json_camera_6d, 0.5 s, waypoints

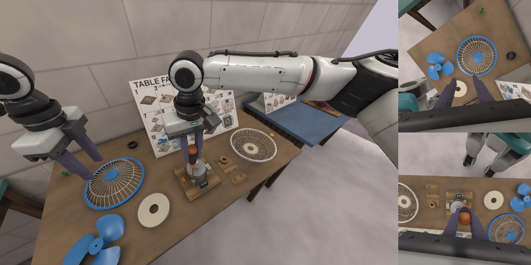R -22 74 426, -1 73 69, -91 28 -30, 29. L -311 100 388, 0 73 68, -12 -68 73, 50. Base. Camera 567, 0 -73 -68
{"right": {"position": [-0.022, 0.074, 0.426], "rotation": [0.414, 0.626, -0.660, -0.910, 0.281, -0.305], "gripper": 0.029}, "left": {"position": [-0.311, 0.100, 0.388], "rotation": [-0.993, 0.086, -0.086, -0.122, -0.675, 0.727], "gripper": 0.050}, "base": [0.000, 0.000, 0.000]}

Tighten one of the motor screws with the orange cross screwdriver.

{"right": {"position": [-0.022, 0.076, 0.427], "rotation": [-0.592, 0.549, -0.590, -0.806, -0.405, 0.432], "gripper": 0.000}, "left": {"position": [-0.311, 0.100, 0.388], "rotation": [-0.993, 0.086, -0.086, -0.122, -0.675, 0.727], "gripper": 0.050}, "base": [0.000, 0.000, 0.000]}
